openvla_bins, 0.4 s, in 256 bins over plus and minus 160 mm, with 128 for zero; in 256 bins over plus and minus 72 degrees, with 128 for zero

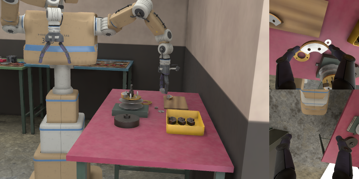R -414 -150 1565, -3 97 24, 100 1 10, 126, tips 0 -74 146, 0 74 147. L 169 0 1741, -2 97 23, 17 23 -96, 83, tips 0 51 146, 0 -49 147. Base. Camera 513, 3 -97 -23

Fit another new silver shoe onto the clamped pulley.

128 128 128 128 128 128 255 128 128 128 128 128 128 59 94 78 129 92 119 138 128 128 128 128 128 128 128 128 128
